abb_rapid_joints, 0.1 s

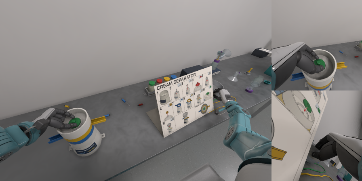R joints 21 35 61 34 105 -39 -111, 424 -765 57, 64 -37 -68, 59 -33 74, 1, tips 15 40 124, 21 57 125, 5 55 125. L joints 50 53 -57 132 33 -63 96, 458 115 209, 11 -59 -80, -98 -18 0, 16, tips 15 -26 124, 15 -69 126, 7 -45 63. Torso joints 344. Base. Head -23 43. Camera 133 -32 605, 68 -28 -68, -38 -92 0
T_ROB_R: MoveAbsJ [21.4,35.2,60.9,34.5,105.2,-38.6,-111.4], vmax, fine, tool0;
T_ROB_R: g_MoveTo 0.9;
T_ROB_R: Set_thumb [15.0,40.2,123.8];
T_ROB_R: Set_index [20.8,57.0,124.7];
T_ROB_R: Set_middle [4.6,55.3,124.9];
T_ROB_L: MoveAbsJ [49.9,53.4,-57.2,131.7,33.2,-63.4,95.9], vmax, fine, tool0;
T_ROB_L: g_MoveTo 16.2;
T_ROB_L: Set_thumb [15.2,-25.7,124.4];
T_ROB_L: Set_index [15.5,-69.0,125.5];
T_ROB_L: Set_middle [6.7,-44.9,62.5];
Set_torso [343.5];
Set_base [0.0,0.0,0.0];
Set_head [-22.6,42.8];

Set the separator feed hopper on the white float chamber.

T_ROB_R: MoveAbsJ [21.3,35.0,61.1,34.8,105.4,-38.8,-111.6], vmax, fine, tool0;
T_ROB_R: g_MoveTo 0.0;
T_ROB_R: Set_thumb [16.9,54.8,117.8];
T_ROB_R: Set_index [20.4,48.7,121.8];
T_ROB_R: Set_middle [4.8,48.9,121.9];
T_ROB_L: MoveAbsJ [49.8,53.4,-57.2,131.6,33.1,-63.3,95.8], vmax, fine, tool0;
T_ROB_L: g_MoveTo 1.1;
T_ROB_L: Set_thumb [16.2,-36.2,121.9];
T_ROB_L: Set_index [16.5,-59.0,123.0];
T_ROB_L: Set_middle [6.7,-44.9,64.0];
Set_base [0.0,-0.2,0.0];
Set_head [-22.5,42.8];
